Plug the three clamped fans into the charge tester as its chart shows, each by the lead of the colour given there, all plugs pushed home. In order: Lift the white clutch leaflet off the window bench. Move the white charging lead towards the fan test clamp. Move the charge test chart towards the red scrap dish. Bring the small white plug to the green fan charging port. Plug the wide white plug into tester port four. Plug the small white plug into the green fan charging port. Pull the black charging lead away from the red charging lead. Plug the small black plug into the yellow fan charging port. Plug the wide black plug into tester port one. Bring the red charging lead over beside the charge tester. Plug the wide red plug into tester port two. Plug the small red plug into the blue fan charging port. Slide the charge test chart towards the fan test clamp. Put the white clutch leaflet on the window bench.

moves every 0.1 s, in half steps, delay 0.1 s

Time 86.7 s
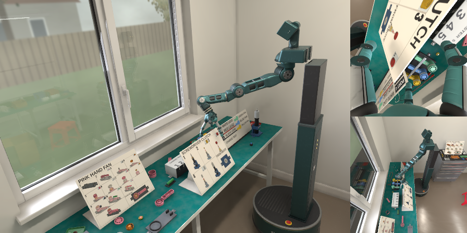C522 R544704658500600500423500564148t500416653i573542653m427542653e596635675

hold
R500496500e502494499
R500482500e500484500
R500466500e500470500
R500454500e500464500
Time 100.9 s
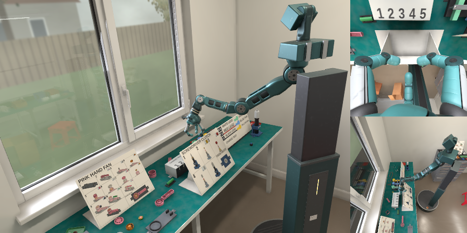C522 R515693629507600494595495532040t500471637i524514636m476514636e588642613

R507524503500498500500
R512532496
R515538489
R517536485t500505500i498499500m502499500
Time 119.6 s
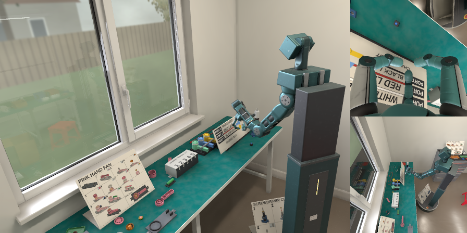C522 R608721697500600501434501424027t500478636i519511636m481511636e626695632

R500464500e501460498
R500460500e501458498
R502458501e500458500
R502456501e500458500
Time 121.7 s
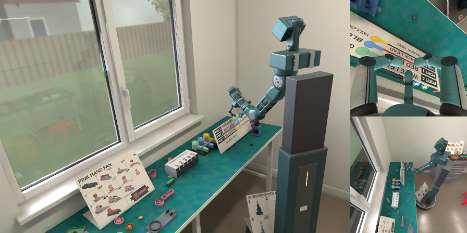C522 R605703719500600501434501425027t500478636i519511636m481511636e622674654

B567502505
B568502504
B567502503
B564502502
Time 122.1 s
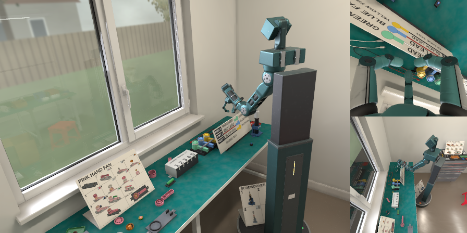C522 R598703743500600501434501425027t500478636i519511636m481511636e615674681

B560502500
B554502498
B547502497
B538502497
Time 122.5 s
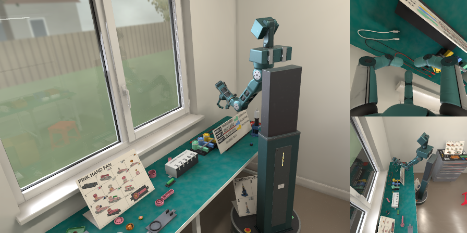C522 R589703772501600501435501424027t500478636i519511636m481511636e608674707

B529502497
B518502496
B508502496
hold
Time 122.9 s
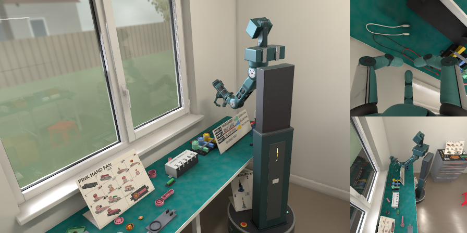C522 R586703785501600500435501424027t500478636i519511636m481511636e605674720

hold
hold
hold
hold
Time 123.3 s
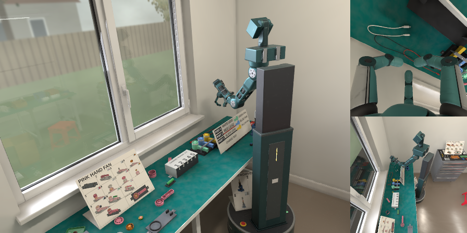C522 R587702785500600501434501425027t500478636i519511636m481511636e605674720

hold
hold
hold
R500510500 B500500500
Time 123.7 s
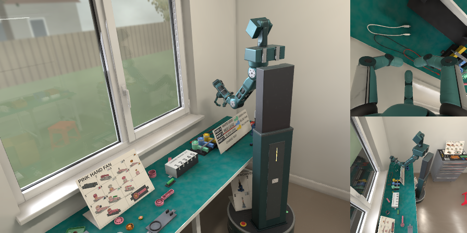C522 R587703785500600501435501424027t500478636i519511636m481511636e605674720

R499524502
R499544504499502497500
R499562504
R497578501
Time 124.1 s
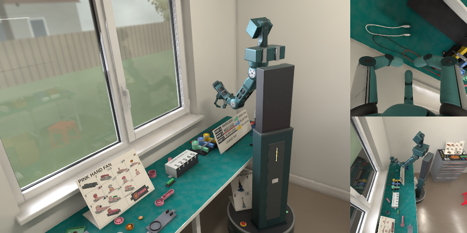C522 R587706786501600501435501424027t500478636i519511636m481511636e605675719

R499586502498500499500
R500586504
R500582504499500502500
R500580504
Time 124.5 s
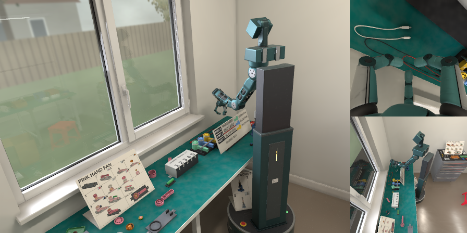C522 R586726786502600499434501425027t500478636i519511636m481511636e606676717

R500574504501500503500
R501566503503500503500
R502554501
R501538498
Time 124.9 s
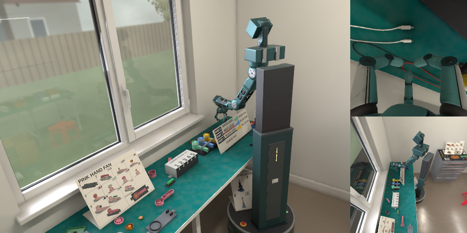C522 R586742787500600499434499425027t500478636i519511636m481511636e607676717

R500524500
R500510500502498501500
R500502500
hold
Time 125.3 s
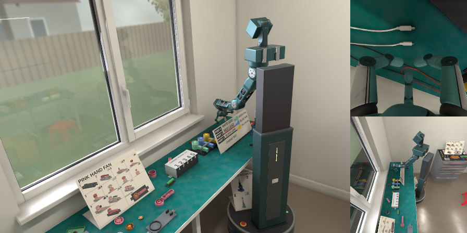C522 R587748787500600499434500425027t500478636i519511636m481511636e607676718

hold
hold
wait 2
R507510498
R516522498
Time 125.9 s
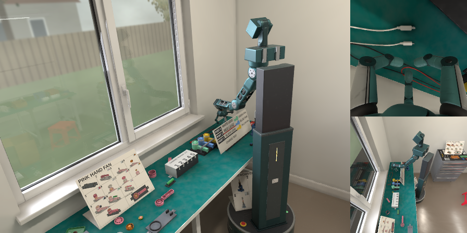C522 R587748787500600500435500424027t500478636i519511636m481511636e607676718

R527534497
R533542498
R531546497
R525544497
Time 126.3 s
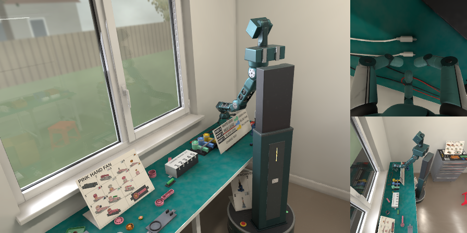C522 R593756786500600500435500424027t500478636i519511636m481511636e609677717

R516538498
R506530500
R502522501
R500514500
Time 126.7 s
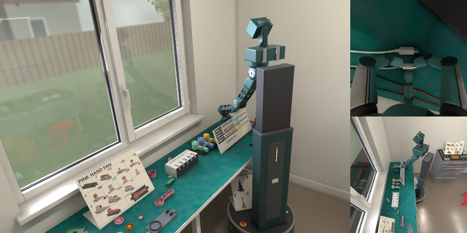C522 R595764786500600500435500424027t500478636i519511636m481511636e609675720

R500506500
hold
hold
Rt500503500i498499500m502499500
Rt500506500i496498500m504498500
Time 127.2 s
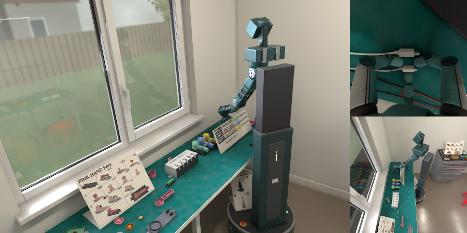C522 R596766786500600500435500424027t500478636i519511636m481511636e609674721

hold
Rt500504500i496498500m504498500
Rt500504500i496498500m504498500
Ri496498500m504498500
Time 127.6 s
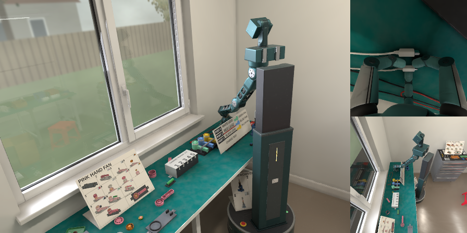C522 R595766786500600500435500424018t500484636i515509636m485509636e609674721

Rt500504500i496498500m502499500
Rt500500499i498499499m502499498
Rt500504496i494497495m507496494
Rt500507494i490494491m512493490
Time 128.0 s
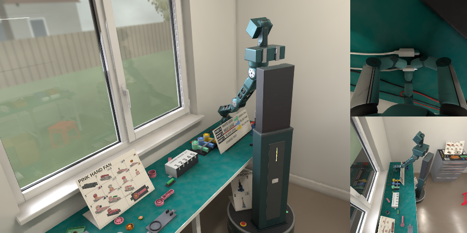C522 R596765786500600500435500424012t500486636i512507636m487508637e609674721

Rt500508494i489494491m513493490
Rm513493491
Rt500504497
Ri493496494
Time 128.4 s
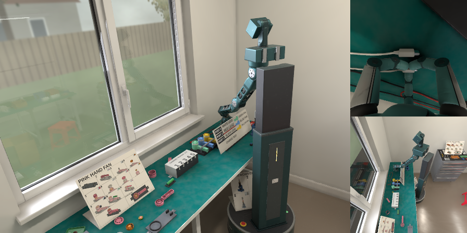C522 R596766786500600500435500424007t500491633i508505633m486508635e609674721

hold
R500496500
R500488500
R500478500
R500470500
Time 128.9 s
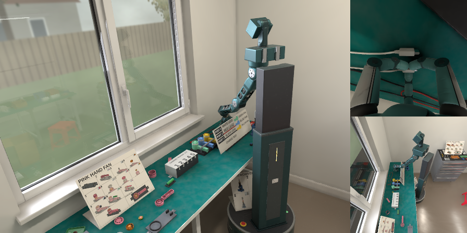C522 R595764786500600500435500424007t500491633i508505633m486508636e609675720

R501468498
R501468498
R500476500
R499484502
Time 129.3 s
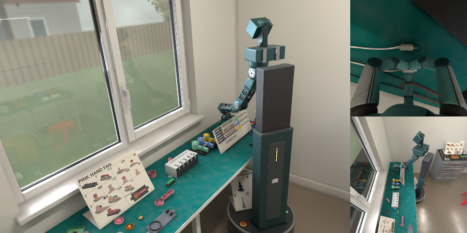C522 R596758786500600500435500424007t500491633i508505633m486508636e611678716

hold
R500498500
hold
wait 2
R500496500499506502500
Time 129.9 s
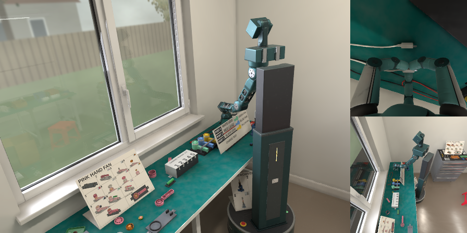C522 R595756786500600500435500424007t500491633i508505633m486508636e611679716

R499492502497514503500
R500486504493522506500
R500482504489532511500
R502476505488544515500
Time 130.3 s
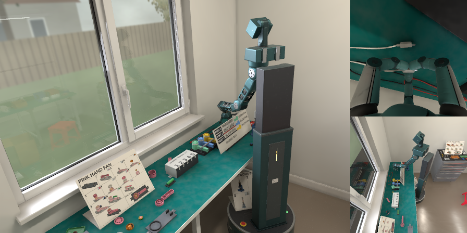C522 R595755786498600498430497429007t500491633i508505633m486508636e611677718

R502468507485556518500
R502462507481564521500
R502460505481568522500
R504460506481568522500
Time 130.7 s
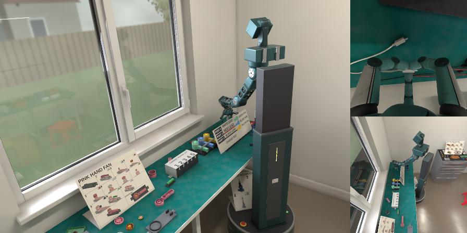C522 R595748787481598491408480466007t500491633i508505633m486508636e612672726

R504460506480568524500
R502458505482568525500
R502458505485566528500
R502454505490564532500
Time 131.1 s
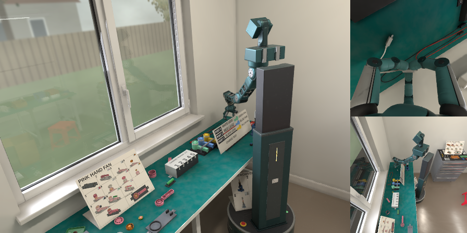C522 R595739789460591493410461519007t500491633i508505633m486508636e617668732

R503452503495564535500
R503450503501564537500
R501446503506562539500
R499440504512560541500
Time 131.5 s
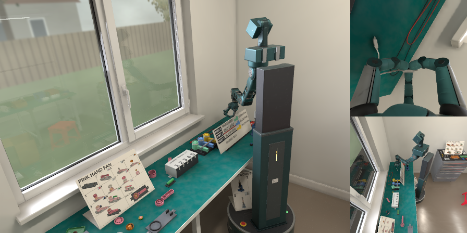C522 R595728790440578516442443558007t500491633i508505633m486508636e626674726

R499436504516558541500
R497426503521556540500
R495414502523554539500
R494402500523548535500
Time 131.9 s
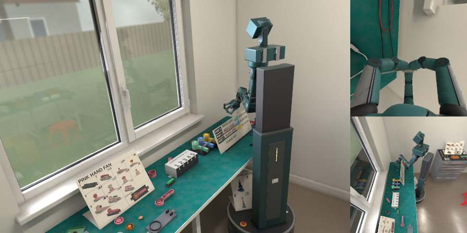C522 R595713792435555552490425566007t500491633i508505633m486508636e631684710

R492392499520542531500
R488384498514536529500
R489378496510530530500
R488374493502522533500
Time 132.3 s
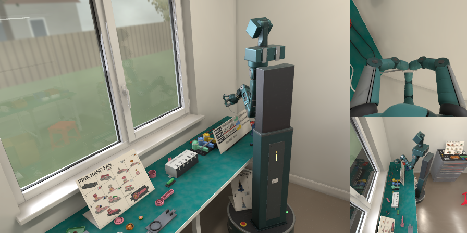C522 R594692792444534576524419554007t500491633i508505633m486508636e630688699

R488370491494516536500
R489374489487510540500
R489376489481506544500
R484378485476502544500
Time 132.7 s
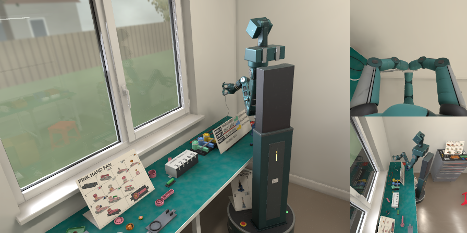C522 R591661790450521584555432549007t500491633i508505633m486508636e630685706

R479382481476498540500
R468392472477490532500
R457404462478482524500
R444416450483476515500
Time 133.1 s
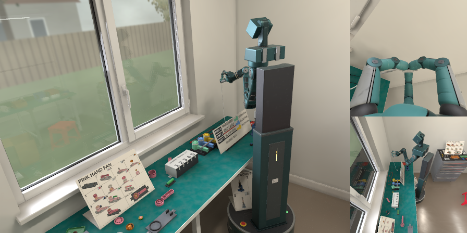C522 R587638787445520581569457558007t500491633i508505633m486508636e631677723

R434428444490468509500
R422438435493462506500
R416444429497456503500
R413448425500454500500
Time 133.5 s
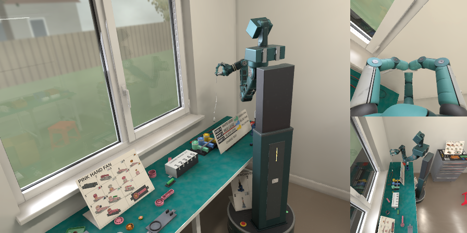C522 R571619773425522563557472578007t500491633i508505633m486508636e626665736

R414452424500456500500
R415456420500458500500
R419462415500462500500
R424470408500470500500
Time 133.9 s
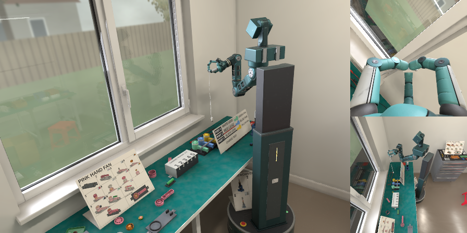C522 R552608756409523535528472592007t500491633i508505633m486508636e612656742

R428478403499474502500
R433486397499476502500
R439494393500476500500
R442498390500474500500
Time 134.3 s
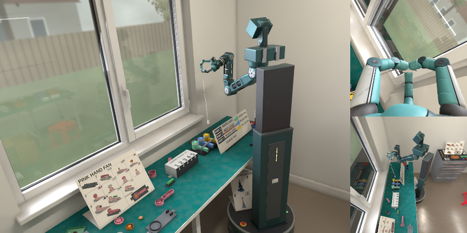C522 R536603734404522515509473596007t500491633i508505633m486508636e595651738

R445502388500470500500
R443502388500464500500
R443502388500460500500
R443502388499462502500
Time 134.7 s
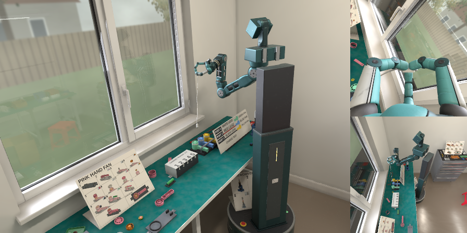C522 R525603712403523497491472596007t500491633i508505633m486508636e580651727

R445504388499468502500
R450508386500476500500
R457512385500484500500
R466520384500492500500
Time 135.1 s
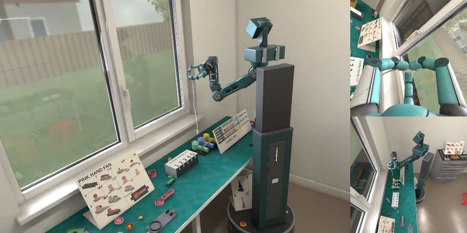C522 R512604687407522472467472590007t500491633i508505633m486508636e568652711

R476528385500496500500
R487538385
R495546386
R503548392
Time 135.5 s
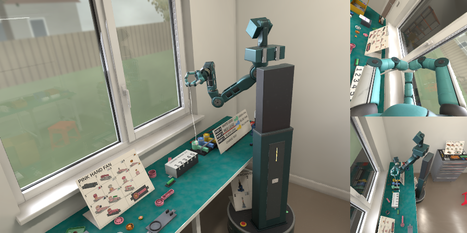C522 R505610661408522467461472588007t500491633i508505633m486508636e564657690

R507546404
R505540420
R504530439
R503516469
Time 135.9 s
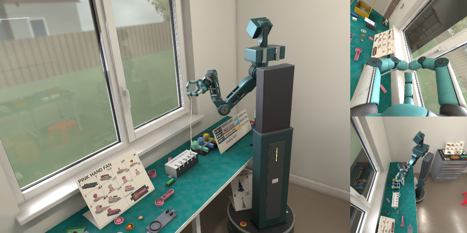C522 R506621636408522467461472588007t500491633i508505633m486508636e570666672

R502504490
hold
hold
hold
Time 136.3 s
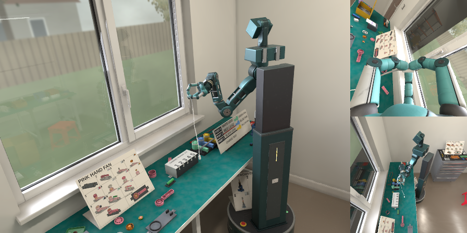C522 R506623632408522467461472588007t500491633i508505633m486508636e572668669

R500500500
hold
R501502496
R502506490
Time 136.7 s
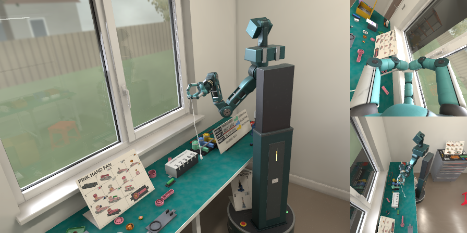C522 R506623632408522467461472588007t500491633i508505633m486508636e572668669

R501508486
hold
hold
hold
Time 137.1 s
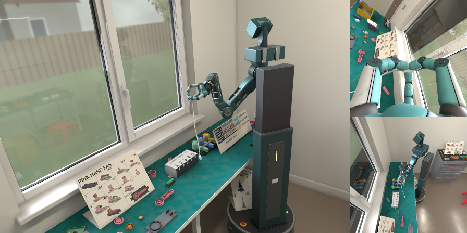C522 R506624630408522467461472588007t500491633i508505633m486508636e573669668

hold
hold
hold
hold
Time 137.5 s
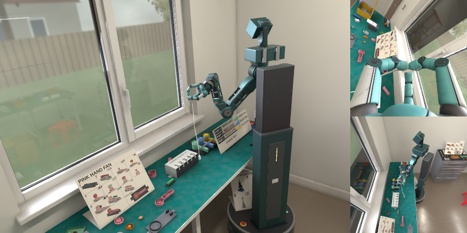C522 R506624630408522467461472588007t500491633i508505633m486508636e573669668

E511500
E534500
E565500
E597499
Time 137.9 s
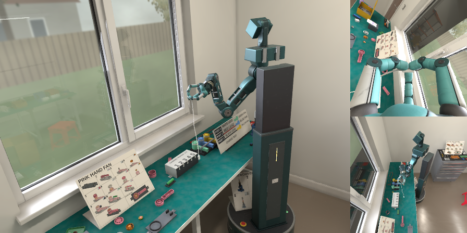C522 R506624630408522467461472588007t500491633i508505633m486508636e573669668

E624499
E644499
E653499
E652499
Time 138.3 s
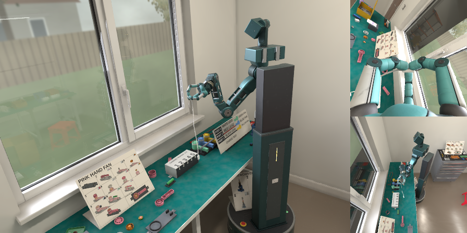C522 R506624630408522467461472588007t500491633i508505633m486508636e573669668

E641499
E621499
E591499
E557500
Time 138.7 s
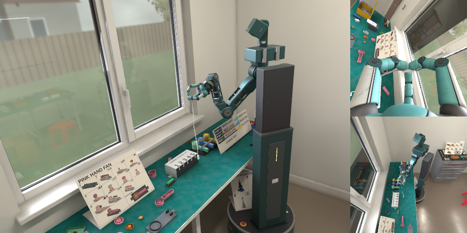C522 R506624630408522467461472588007t500491633i508505633m486508636e573669668

hold
hold
hold
hold
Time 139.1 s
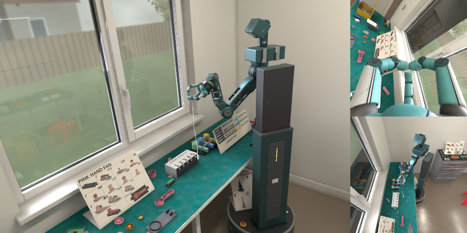C522 R506624630408522467461472588007t500491633i508505633m486508636e573669668

hold
hold
hold
hold
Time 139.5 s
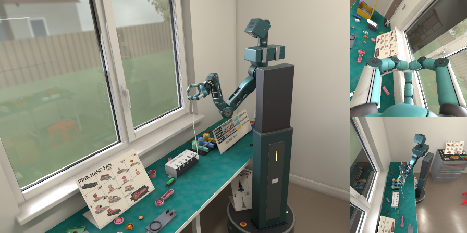C522 R506624630408522467461472588007t500491633i508505633m486508636e573669668

R504506503
R505516509
R510532516
R517544523500498502500
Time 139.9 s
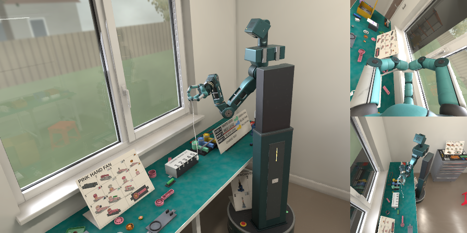C522 R506626631408522467461472588007t500491633i508505633m486508636e575670668

R529556523500494502500
R541564520500488500500
R557564511498480498500
R570560503497472495500
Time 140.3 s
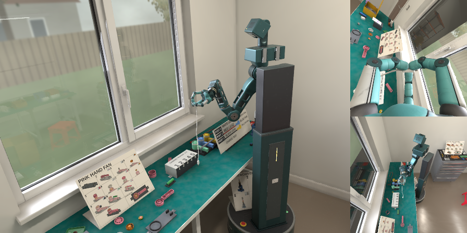C522 R514639636411522461456472585007t500491633i508505633m486508636e587679673

R581548488493466491500
R589538475490462486500
R592530466487460480500
R593526460484460475500
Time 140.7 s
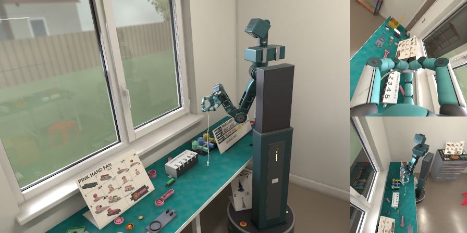C522 R533649632426525438433482572007t500491633i508505633m486508636e600685677

R591526459482460471500
R589528459483460467500
R585536462485464463500
R580546468486470459500
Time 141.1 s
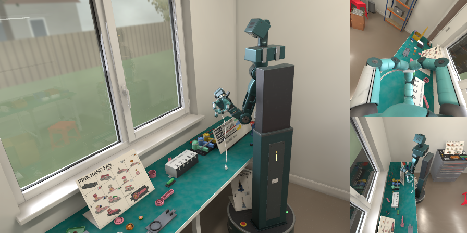C522 R553655622453529417414507551007t500491633i508505633m486508636e609688677

R573558475490480460500
R564568481494488463500
R552576492501498464500
R540580500511508467500
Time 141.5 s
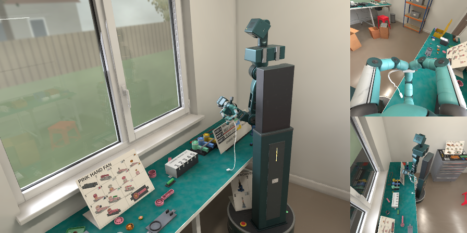C522 R569669617473534410415535539007t500491633i508505633m486508636e623691675

R527580506522516473500
R521580511530520476500
R514580512538520479500
R512578514543518482500
